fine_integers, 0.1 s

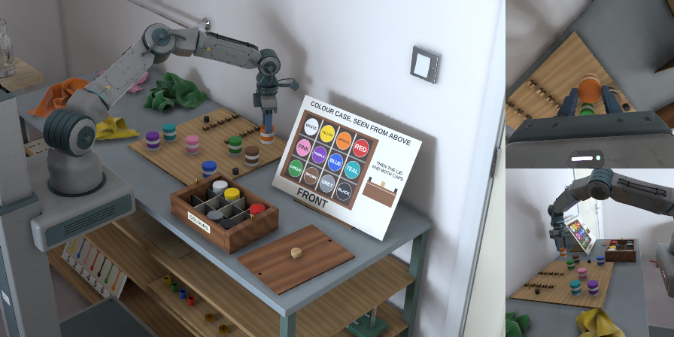R 709 -85 896, 0 0 -100, -56 -83 0, 43. Base. Camera -776 -1735 2108, 56 64 -53, 76 -65 0
70937,-8548,89608,30030,-9124,-4,4276,0,0,0

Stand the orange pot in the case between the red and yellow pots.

68300,-10558,93019,30041,-9111,-61,3704,2,0,-3
